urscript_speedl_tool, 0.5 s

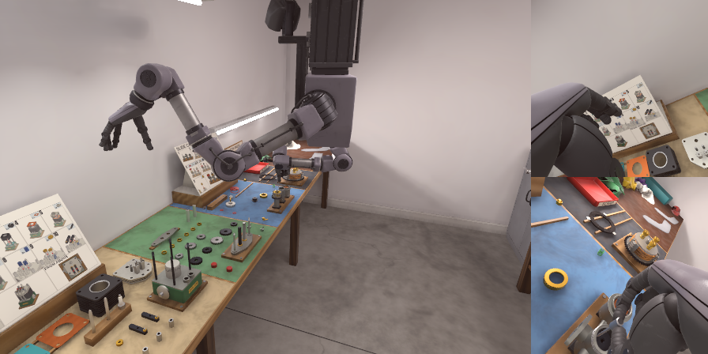R 83 655 1705, 2 100 -3, 19 3 98, 0, tips 15 35 108, 21 53 110, 5 44 69, -11 41 61, -27 39 56. L -401 248 938, 0 100 0, 99 0 -13, 96, tips 15 12 123, 26 -105 124, 5 -106 125, -16 -106 122, -40 -102 103. Base. Camera 1618, 0 35 94, 100 0 0

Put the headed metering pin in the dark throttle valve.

speedl(in_tool([-0.026, 0.006, 0.004, -0.01, -0.01, 0.03]), a=5) # right
rq_move(255) # right
set_thumb([0.000, 0.000, 0.000]) # right
set_index([0.000, 0.000, 0.000]) # right
set_middle([0.000, 0.000, 0.000]) # right
set_ring([0.000, 0.000, 0.000]) # right
set_little([0.000, 0.000, 0.000]) # right
speedl(in_tool([0.000, 0.000, 0.000, 0.00, 0.00, 0.00]), a=5) # left
rq_move(0) # left
set_thumb([0.000, 0.000, 0.000]) # left
set_index([0.000, 0.000, 0.000]) # left
set_middle([0.000, 0.000, 0.000]) # left
set_ring([0.000, 0.000, 0.000]) # left
set_little([0.000, 0.000, 0.000]) # left
set_base([0.000, 0.000, 0.000])
